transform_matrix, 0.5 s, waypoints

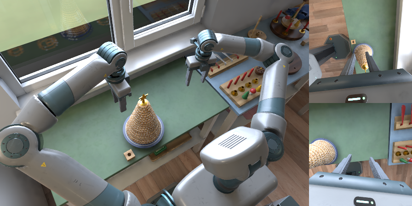R 512 -299 249, -1 0 -100, -26 -97 0, 71. L 500 116 380, 0 -1 -100, 100 1 0, 40. Base. Camera 31 286 1131, 45 -32 -83, -53 -85 4
right matrix: 0.966 -0.260 -0.005 0.512 -0.260 -0.966 0.005 -0.299 -0.006 -0.003 -1.000 0.249; gripper: 0.071
left matrix: -0.009 1.000 0.001 0.500 1.000 0.009 -0.007 0.116 -0.007 0.001 -1.000 0.380; gripper: 0.040
base: 0.000 0.000 0.000

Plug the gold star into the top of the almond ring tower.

right matrix: 0.965 -0.261 -0.003 0.512 -0.261 -0.965 0.002 -0.299 -0.003 -0.001 -1.000 0.249
left matrix: -0.001 1.000 -0.003 0.492 1.000 0.001 0.005 0.182 0.005 -0.003 -1.000 0.382
